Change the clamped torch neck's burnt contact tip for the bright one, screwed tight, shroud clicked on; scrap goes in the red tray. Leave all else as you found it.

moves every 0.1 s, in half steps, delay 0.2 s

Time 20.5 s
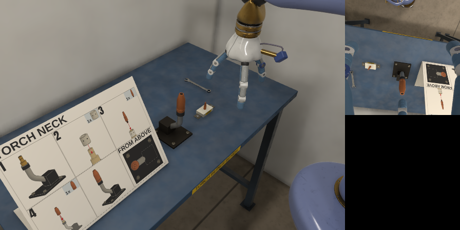C541 R547620417499600500410499456142t500418647i571541647m429541647e620562382

hold
R500494500
R500482500e500482500
R500466500e500464500
R500454500e500456500
R500448500e500458500
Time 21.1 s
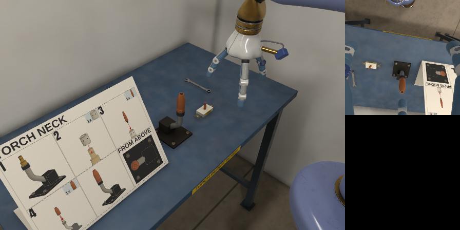C541 R547618417499600500410499456142t500418647i571541647m429541647e620561382

R500452500e500460500
R501456501e500458500
R501458501e500458500
R500458500e500458500
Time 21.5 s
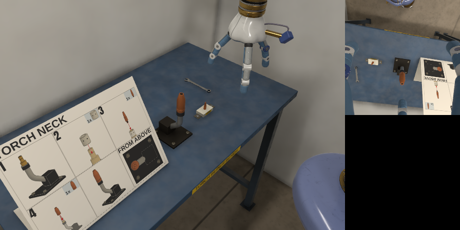C541 R547606417499600500410499456142t500418647i571541647m429541647e620550382

R500462500e500458500
R500476500e500460500
hold
hold
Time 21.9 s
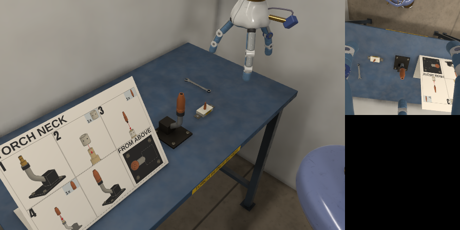C541 R547599417499600500410499456142t500418647i571541647m429541647e620541382

hold
hold
hold
B500501500
B502506500
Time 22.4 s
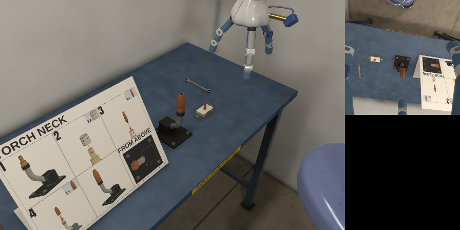C541 R547599417499600500410499456142t500418647i571541647m429541647e620540382

B505515500
B508524500
B511531500
B514538500
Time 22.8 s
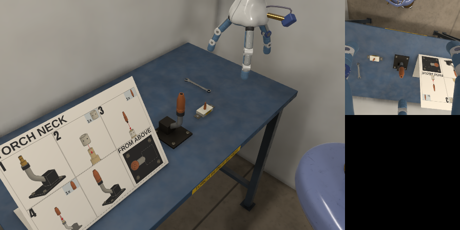C541 R545598417499600500410499456142t500418647i571541647m429541647e617540382

B516545500
B517552500
B518555500
B520559500
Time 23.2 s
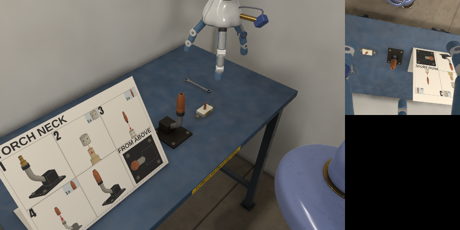C541 R528598415499600500410499456142t500418647i571541647m429541647e600540380

B521559500
B521559500
B520559501
B519557501
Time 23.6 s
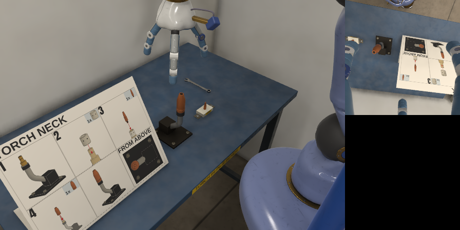C541 R502599411499600500410499456142t500418647i571541647m429541647e575540376

B518553500
B516547500
B514542500
B512534500
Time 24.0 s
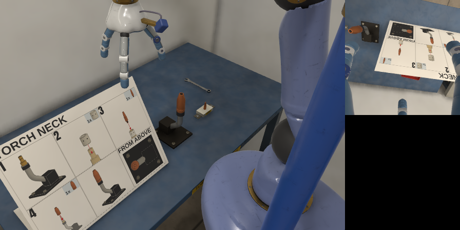C541 R476599408500600500410500456142t500418647i571541647m429541647e549540373

R503498500 B510527500
B506518500
B503510500
hold
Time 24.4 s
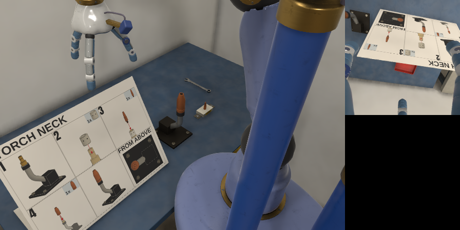C541 R460599406500600500410500456142t500418647i571541647m429541647e533540371

hold
hold
hold
hold
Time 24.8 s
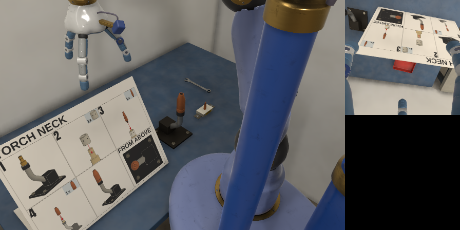C541 R458598405499600500410499456142t500418647i571541647m429541647e531540370

hold
hold
hold
hold
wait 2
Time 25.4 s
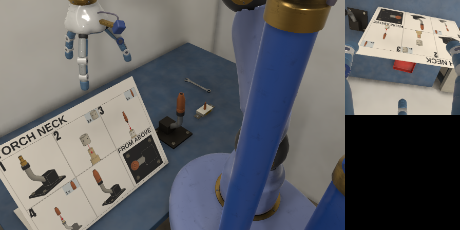C541 R458599405499600500410499456142t500418647i571541647m429541647e531540370

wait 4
E497503
E478519
E449545
E419570
E405583
E412576
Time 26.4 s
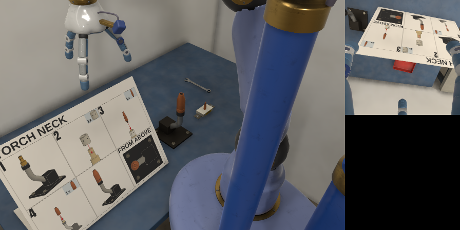C541 R458598405499600500410499456142t500418647i571541647m429541647e531540370

E440552
hold
hold
hold
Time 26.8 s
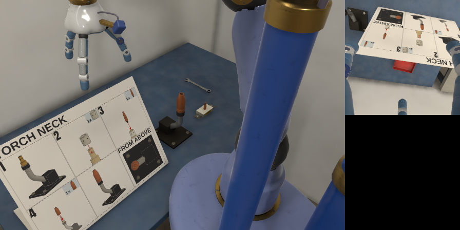C541 R458599405499600500410499456142t500418647i571541647m429541647e531540370

hold
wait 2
R519512512t500502500i498499500m502499500
R541526528t500508500i493496500m507496500
R567540547t500512500i490494500m510494500
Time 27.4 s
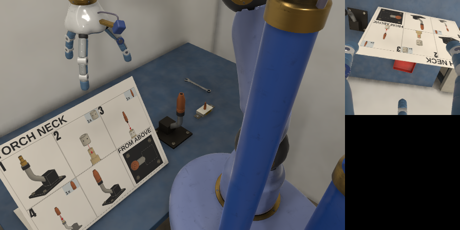C541 R458598405499600500410499456142t500418647i571541647m429541647e531540370

R580550558t500511500i491495500m509495500
R589556563t500508500i491495500m509495500
R593558564t500506500i491495500m509495500
R594558566501500498500t500505500i491495500m509495500
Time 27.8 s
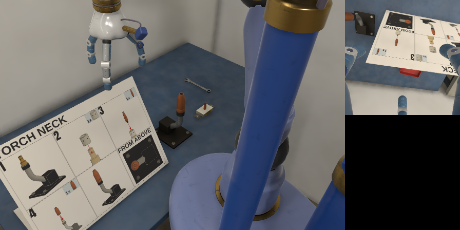C541 R470607414499600499410499456124t500430647i561535647m439535647e538539370

R594558566t500505500i491495500m509495500
R592558566t500507500i491495500m509495500
R589558563t500508500i491494500m509494500
R583560556t500508499i490494499m510494499
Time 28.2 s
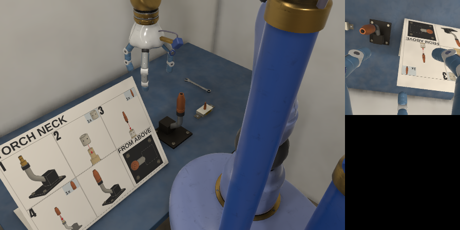C541 R490620428499600499410499456103t500437647i550529647m450529647e544538371

R569560547t500508499i490494495m510494495
R548556534t500508500i490494491m510494491
R524546518t500508500i489494487m511494487
R509526505t500511495i490495490m510495490
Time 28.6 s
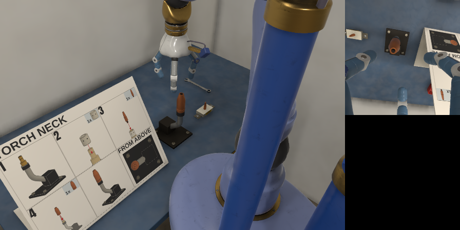C541 R508633440499600499410499456078t500447646i538522645m462522645e543539374

R502508501503500499500t500512491i496498495m504498495
Rt500511488i497498498m503498498
Rt500510492i499499499m501499499
Rt500509499i492495496m508495496
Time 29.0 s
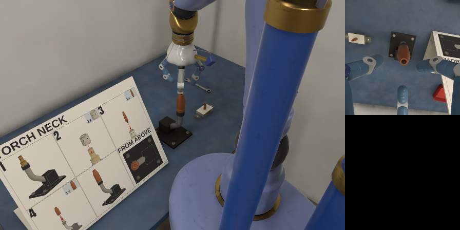C541 R511639442500600500410500456051t500461642i526515633m474515633e540539377

Rt500496504i499500500m501500500
Rt500497500i501501501
R500504500t500500496m497502502
R502522494t500504496i500499500m500499500
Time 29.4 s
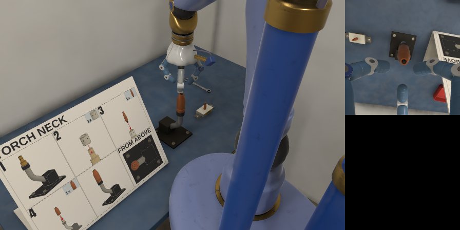C541 R511639442500600500410500456038t500470637i522513631m478513631e540539377

R505540491t500508496i490494495m510494495
R504550493t500501499i501500500m499500500
R501556496t500500499
R501556498t500498501
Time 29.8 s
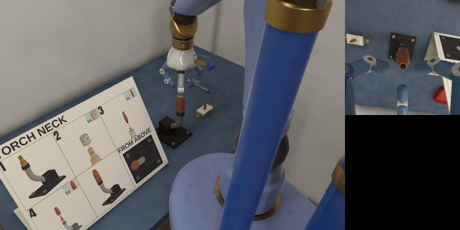C541 R511645441500600500410500456032t500473632i520511630m480511630e538540378

R500552500e464512520
R500544500
R500534500
hold
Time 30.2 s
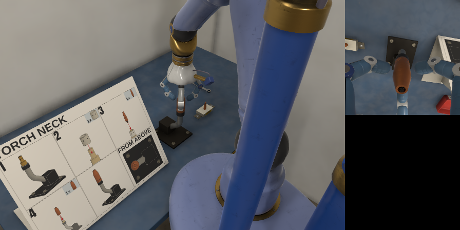C541 R511655441500600500410500456041t500471633i525514632m475514632e533542382

R500504500
hold
hold
hold
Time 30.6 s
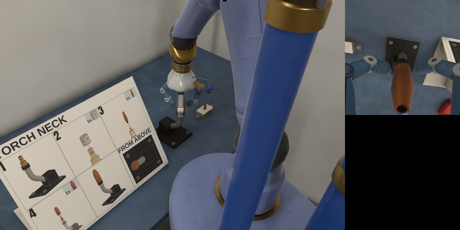C541 R511660441500600500410500456042t500471633i525514632m475514632e530543384

Rt500503499i499500500m501500500
Rt500509499i494497500m506497500
Rt500513499i490495500m510494500
Rt500511500i490494500m510494500
Rt500500501i493496500m507496500
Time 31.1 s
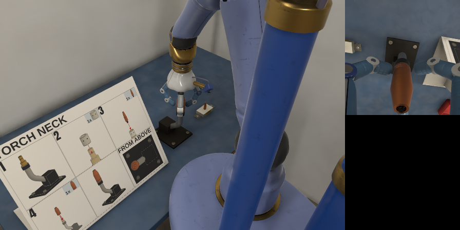C541 R511660441500600500410500456029t500479632i521512632m480512632e530543384

Rt500501497i495497496m505497496
Rt500508491i486492487m514492487
Rt500516487i479488479m521489479
Ri480489482m520489482
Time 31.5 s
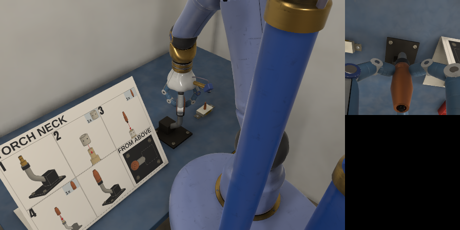C541 R511660441500600500410500456022t500479632i517509632m484509632e530543384

Rt500515490
hold
hold
hold
hold
R500496500
R500494500
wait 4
R501492503
R501488503
R501484503
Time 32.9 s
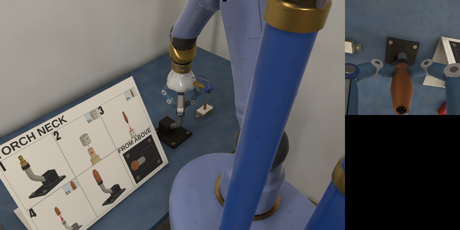C541 R511660441500600500410500456021t500480631i516509631m484509631e530543384

R500484500
R500490500i481487482m520489482
R500490500
R500488500
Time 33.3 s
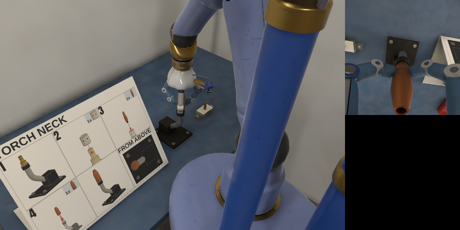C541 R511658441500600500410500456021t500481631i516510631m484508631e531542383

R500488500
hold
R502496501
hold
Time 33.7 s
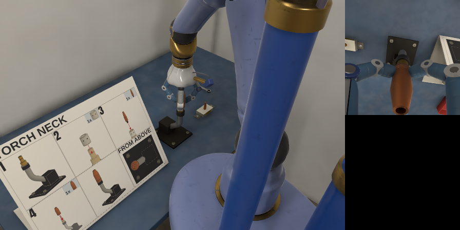C541 R511656441500600500410500456021t500480631i516510631m484508631e532542382

hold
Ri482486483m520489482
hold
R500500500
hold
R500500500
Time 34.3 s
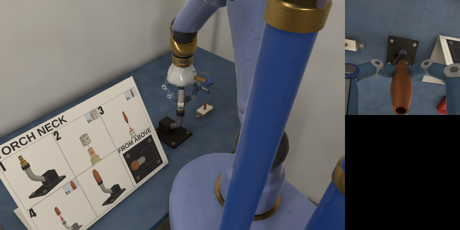C541 R511655441500600500410500456021t500480631i516509631m484508631e533542382

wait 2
R500476500
R500452500
R501438498
R504436501
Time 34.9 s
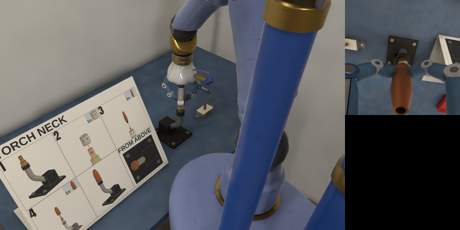C541 R511652441500600500410500456021t500480631i516509631m484508631e534541381

R515444505498498499500
R535462509498494499500
R566484517500488500500
R593504524501484498500i483485483
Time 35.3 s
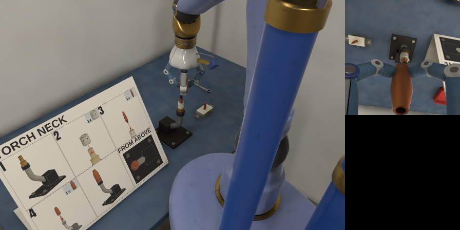C541 R515640442500600500411500454021t500480631i516509631m484508631e542539376

R605522528499482497500
R599542526498484499500
R572572519500488500500
R542598512
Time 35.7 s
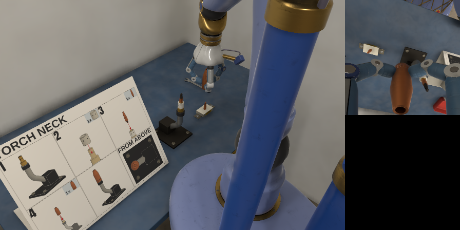C541 R533643446500600500417500445021t500480631i516509631m484508631e544539377

R520616504501496498500e442530576
R506622500
R501624498
R501622498
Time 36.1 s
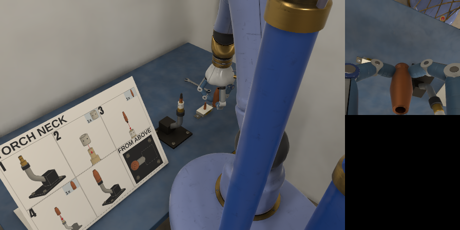C541 R541667449500600499420499440021t500480631i516509631m484508631e533546395

R501604498
R499582496
R499554497
R499530497e501518523
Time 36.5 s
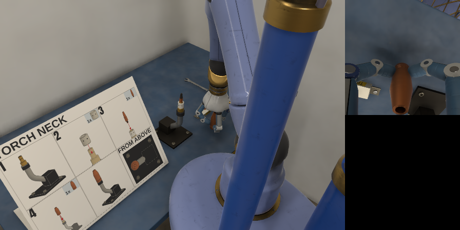C541 R541688449501600499420500441021t500480631i516508631m484508631e529554409

R498512499e499508508
Re501504504
hold
hold
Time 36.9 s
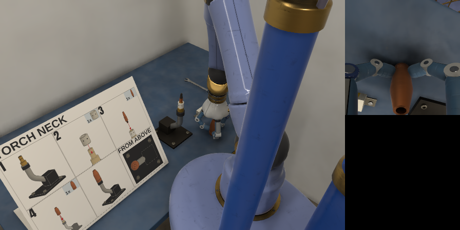C541 R541693449501600500420500441021t500480631i516508631m484507630e530558415

R500500500
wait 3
R500498500
hold
hold
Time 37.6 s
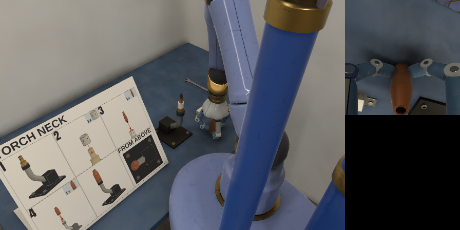C541 R541693449501600500420500441021t500480631i516508631m484507630e530558415

R500500500
Rt500515491i483488484m519490484
Rt500507496i491493493m510495493
Rt500499500i499500500m501500500
Ri501500500m499500500
Rt500498500i501501500m498501500
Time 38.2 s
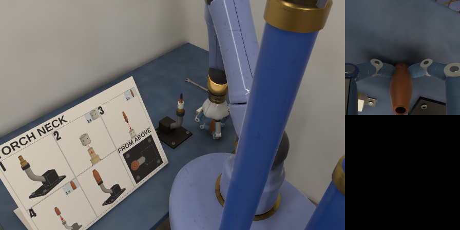C541 R541693449500600500420500441022t500479631i516508631m484508631e530558415

Rt500498500i502501500m498501500
Rt500497500i503501500m497502500
Rt500495501i505503501m495504501
Rt500497501i504503501
Ri503503501m497503501
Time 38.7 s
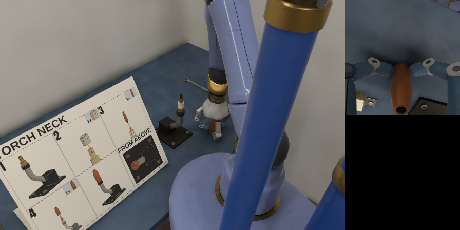C541 R541693449500600500420500441029t500476631i519510631m481509631e530558415

hold
R500486500
R498466499
R498444499
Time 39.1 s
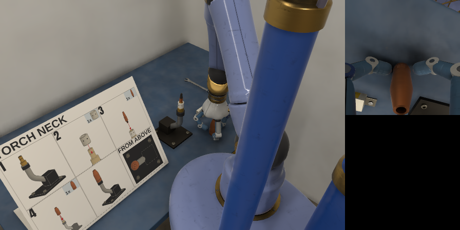C541 R541692449500600500420500441036t500473632i523513632m477513632e530558415

R500428500
R499428508
R500438519
R498462546498496499500
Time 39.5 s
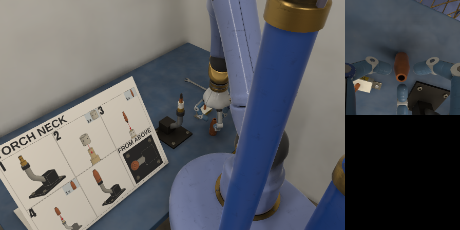C541 R541680449500600500420500441037t500473632i523513632m477513632e530551405

R497490575498494499500e484524537
R495508599500492500500e478544562
R495512612500492500500
R495514618502492501500
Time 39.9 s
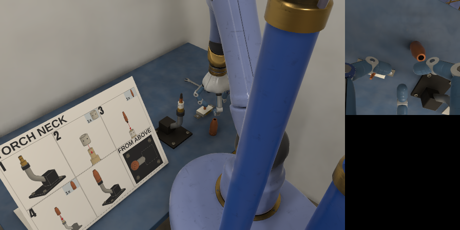C541 R540674463500600499422500438037t500473632i523513632m477513632e528554408

R495514620502490501500
R494514622502490501500
R494514622502492501500e502578570
R495516618504492501500e508584568
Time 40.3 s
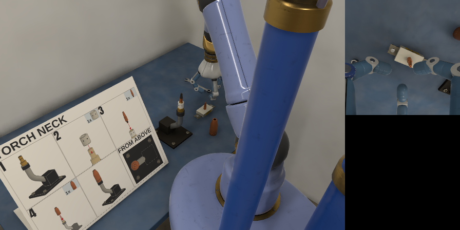C541 R539676485501600499426500433037t500473632i523513632m477513632e527564420

R495518612504492501500e515588564
R497522587503494503500e519580552
R499526556501496503500
R499520529
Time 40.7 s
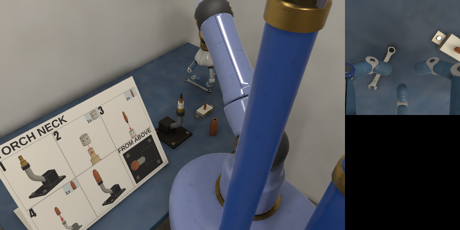C541 R538679510501600499430500429037t500473632i523513632m477513632e529582435

R498508512504498501500
R499502502
hold
Rt500501500
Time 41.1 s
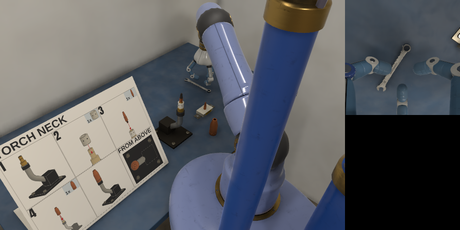C541 R538682515500600500431500428037t500473632i523513632m477513632e531591440

R499514502t500506500i496498500m504498500
R498538506500502500500
R498552506i496498500m504498500
R499552504t500498500i499500500m501500500
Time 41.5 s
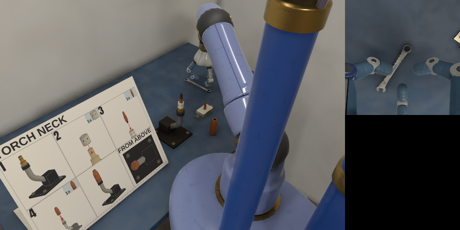C541 R538685515500600500431500428032t500477632i522512632m478512632e531591440

R500536500t500503498i493496496m507496496
R502516501t500501500i498499500m502499500
Rt500503499i495497498m505497498
Rt500508496i489494494m511494494
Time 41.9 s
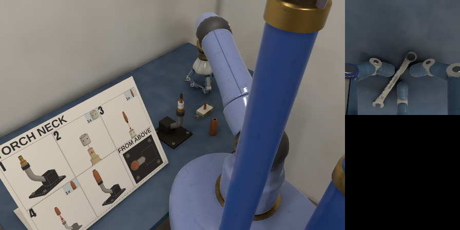C541 R538694516500600500431500428023t500479631i517510631m483509631e531598443

Rt500501500i498499500m501499500
R500500500t500498502i504502503m496503503
R500504500
R500508500t500498502i505503503
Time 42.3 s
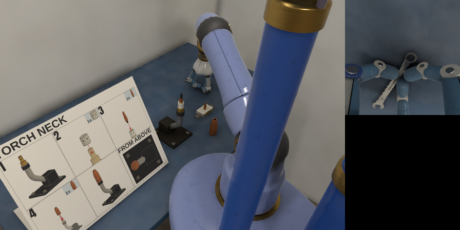C541 R538694516500600500430500428012t500483630i511506629m489506629e532598443

R500508500m498501501
R500500500t500499501i502501501
Rm498500501
Ri502501501
Rt500499501i502501501
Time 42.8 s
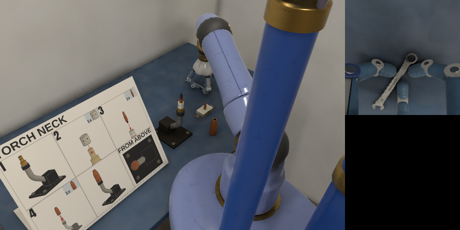C541 R538694517500600500430500428022t500481632i516510632m484510632e532598443

hold
Rt500499501
Rt500502501i499499501m502499501
R501502498t500505500i496498500m504498500
Rm504498500
R498504499t500504500i496497500m504498500
Rt500499500i496497500m504498500
Ri496497500m504497500
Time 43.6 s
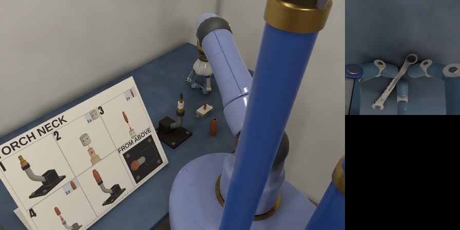C541 R538694516500600500430500428017t500484632i515509632m486508632e532598443

R500506500i496497500m504497500
Ri496497500m504497500
R502504501i496497500m504497500
Ri496497500m504497500
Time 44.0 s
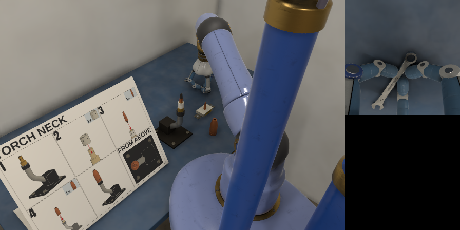C541 R538694516500600500430500428011t500483632i511507632m490506632e531598443

Ri496497500m504497500
Ri496497500m504497500
Rt500502499i499498498m501498498
Rt500505498i496497496m504497496
hold
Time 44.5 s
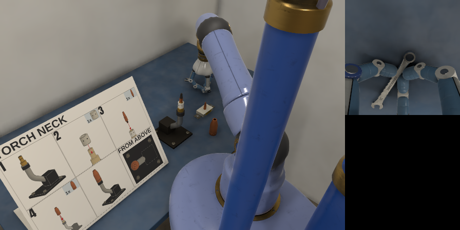C541 R538694516500600500431500428007t500482633i507505633m493505633e531598443

R500504500
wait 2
R500496500
R501490498
R501486498
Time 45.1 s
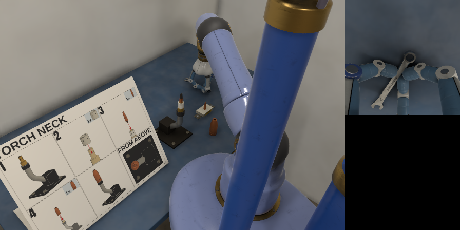C541 R538694516500600500430500428007t500483632i507505632m493505632e531598443

R500480500
R500476500
R500474500
R500482500498500499500
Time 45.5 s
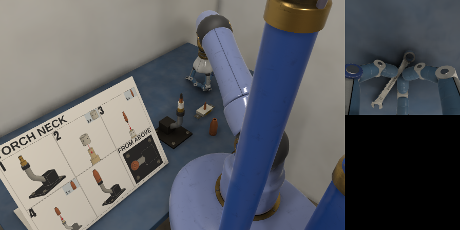C541 R538691516500600500430500428006t500483633i507505632m493505632e532596442

hold
hold
hold
R499484497500508500500
